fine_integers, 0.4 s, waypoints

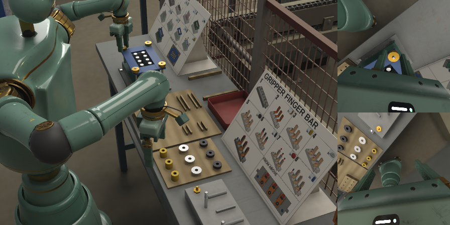R 471 -246 220, 0 -1 -100, -17 -98 1, 110. L 244 503 117, 0 -1 -100, 37 93 -1, 37. Base. Camera 607 -1144 1041, -8 79 -61, 100 9 -2
47143,-24553,21973,31242,-2715,-67,11000,24377,50308,11678,5867,30804,-117,3725,0,0,0

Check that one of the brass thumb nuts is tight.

47148,-24550,21960,31243,-2715,-74,11000,25613,47342,14797,3076,31189,-114,4225,0,1,1
